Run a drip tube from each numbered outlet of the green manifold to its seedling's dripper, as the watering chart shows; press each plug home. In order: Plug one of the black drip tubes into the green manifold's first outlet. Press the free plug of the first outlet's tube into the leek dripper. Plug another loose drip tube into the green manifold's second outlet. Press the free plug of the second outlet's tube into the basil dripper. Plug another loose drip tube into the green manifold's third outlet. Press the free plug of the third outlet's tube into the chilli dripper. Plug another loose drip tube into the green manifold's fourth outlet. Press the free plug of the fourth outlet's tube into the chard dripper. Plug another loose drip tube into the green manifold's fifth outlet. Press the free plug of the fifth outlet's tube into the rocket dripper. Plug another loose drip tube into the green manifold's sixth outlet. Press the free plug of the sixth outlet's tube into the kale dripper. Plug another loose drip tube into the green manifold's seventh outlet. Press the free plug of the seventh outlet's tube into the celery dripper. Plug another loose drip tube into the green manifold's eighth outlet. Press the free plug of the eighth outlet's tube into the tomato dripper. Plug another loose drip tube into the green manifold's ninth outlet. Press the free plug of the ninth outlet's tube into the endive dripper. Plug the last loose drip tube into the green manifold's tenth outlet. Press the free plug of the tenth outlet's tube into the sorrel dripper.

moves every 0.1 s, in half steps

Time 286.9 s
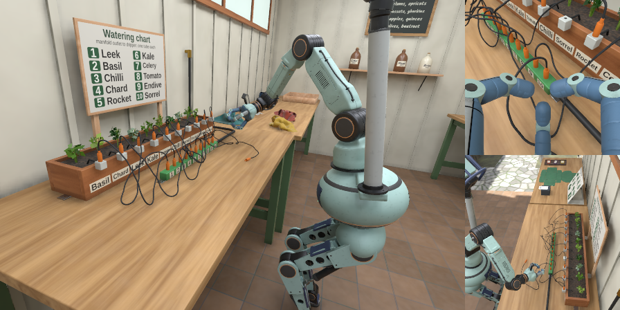C520 R504567561423543452468539586021t500481632i516509633m484510632e581477538

R519486468564458502500
R520492462562456501500
R521494460562452501500
R519496457560450501500
R519500457555448502500
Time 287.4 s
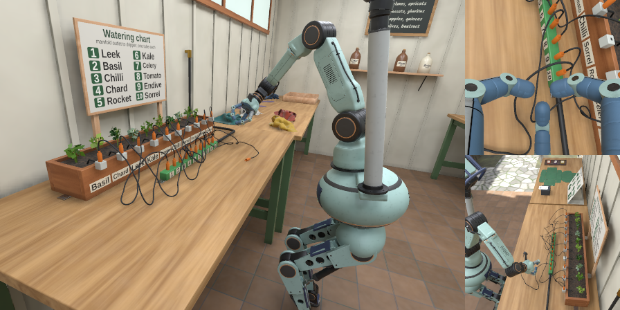C520 R509566551442569457433489573021t500482632i516509633m484509632e586467524

R518502455553446501500
R518504455549444502500
R518504455549442502500
R518506455547440504500
R518506455545438503500
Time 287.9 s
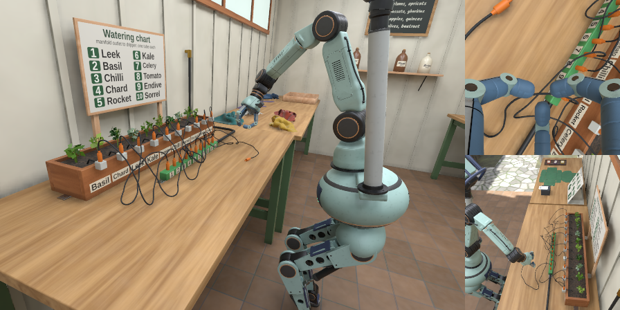C520 R515567539459585468409463517020t500482632i516509633m484509632e591461511

R515508456543438503500
R513512456540436504500
R509516457538434504500
R506518460536434503500
R505522462532434502500
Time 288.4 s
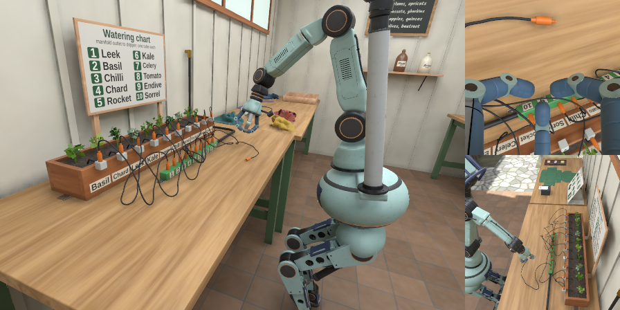C520 R518571528471594481421466449020t500482632i516509633m484509632e595458504

R505528462532432502500
R510536461531432500500
R516544461528432497500
R525556465520438493500
R528564472515448491500
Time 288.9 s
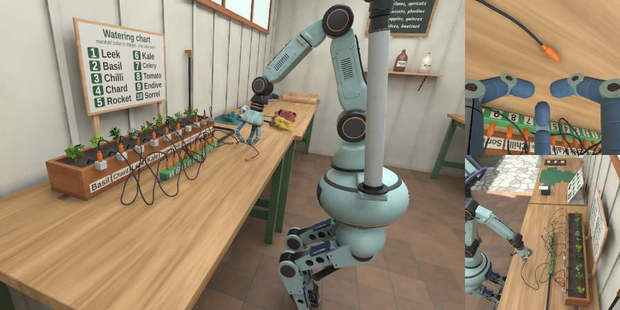C520 R522583518481598492469486406020t500482632i516509633m484509632e592459503

R518552484508466492500
R508536492504482493500
R502518499501494496500
hold
hold
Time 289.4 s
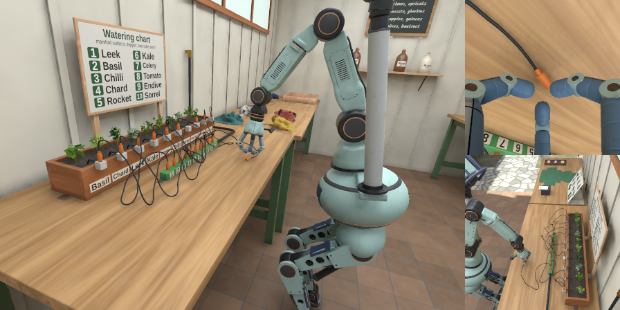C520 R525591516488599493485491402020t500482632i516509633m484509632e586462504

hold
R498518501500498500500t500496500i504502500m496502500
R497536503
R495546503500496500500i503502500m497502500
R496542501500496502500
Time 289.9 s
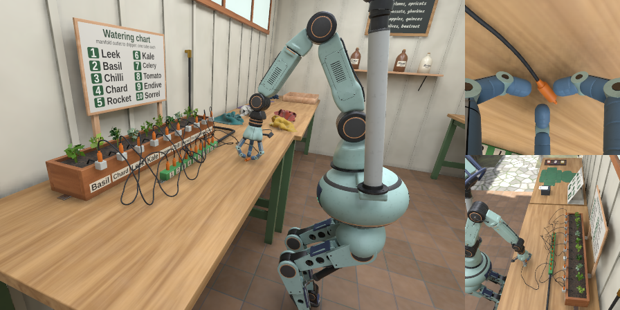C520 R524599516488599492487491401028t500478632i519511633m481511633e581464506

R498524501
R500508500
Rt500499502
hold
hold
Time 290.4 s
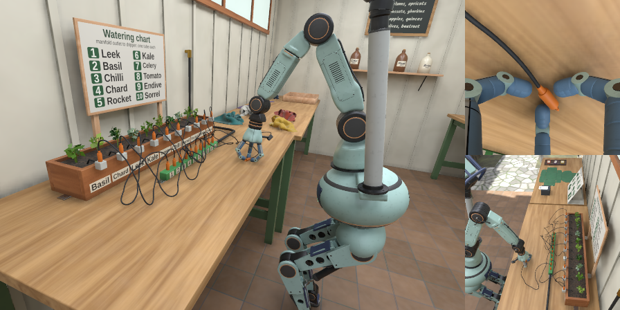C520 R524600516487599493488491401028t500479631i519511632m481511633e579465507

Rt500503502i497498501m504498500
Rt500504501
Ri496498501m504497500
Rt500503501i496498501m504497500
Rt500502501i496498501m504497500
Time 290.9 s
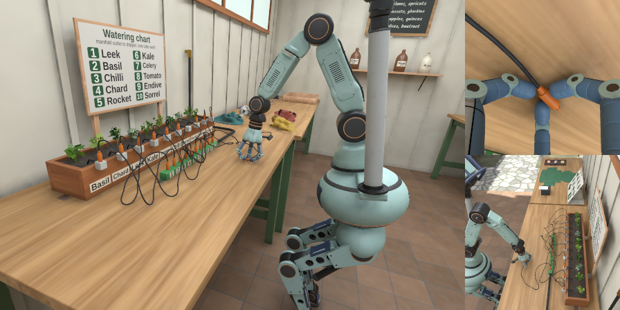C520 R524600516487599492488491401017t500484632i514509632m485508633e579465507

Rt500503501i496498501m505498500
Rt500503501i501500501m500501500
Rt500501499i497498498m504498497
Rt500504497i491495495m510495494
R500504500t500507495i487492491m514493490
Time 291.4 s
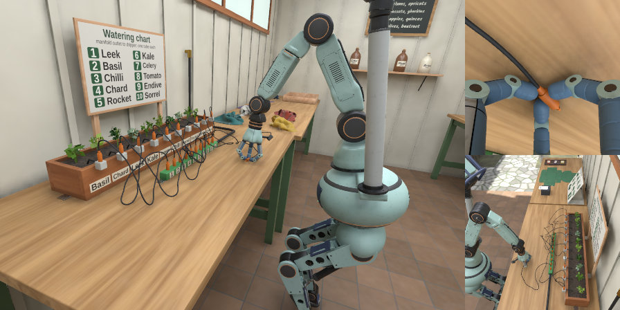C520 R524601516487599492488491401011t500486631i513508632m488505632e579466507

Rt500508495i487492491m513494491
hold
Rt500505497i487492492
Rm511498493
hold
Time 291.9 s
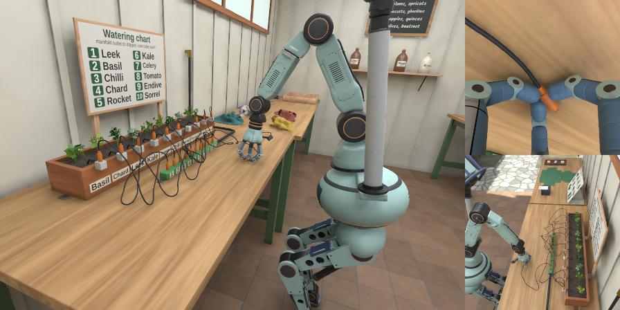C520 R524601516487599492488491401008t500489630i512508631m490501630e579466507

R498500500t500505497
R498488500500506502500
R498472501497514505500
R495442503493526513500t500504498i489492493m509500495
R488418505489540518500t500503499i491493494m508501496
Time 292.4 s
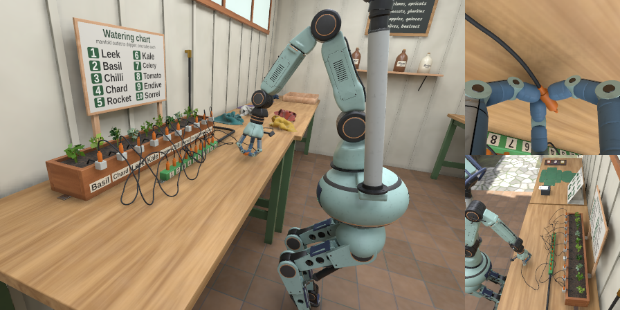C520 R523592517479597491474486404008t500489630i512508632m490500630e585462505

R479402509484554521500
R474402512476564521500
R474412512470568519500t500504498i489493493m509500495
R479422511467566516500t500505497i488492492m510499494
R482434512462566513500t500506497i487491491m511499493
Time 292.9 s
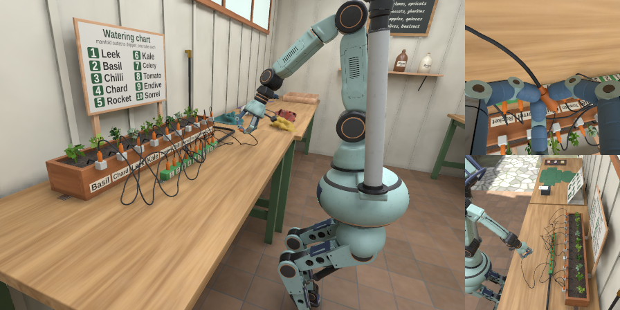C520 R516567520457589487430458442008t500489630i512508632m490500631e603456499

R486446513458564512500
R482458512454562509500
R478464513452562509500
R473472516451558506500
R471476517449558508500
